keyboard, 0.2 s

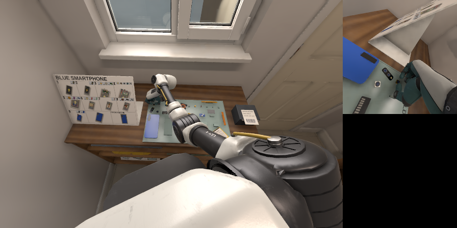R -115 686 509, 2 100 0, -100 2 9, 7, tips 18 31 106, 18 63 108, 7 43 74, -10 40 66, -22 39 59. Base. Camera 708, 1 85 53, 100 -1 0

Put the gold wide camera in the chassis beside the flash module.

> f3 s1
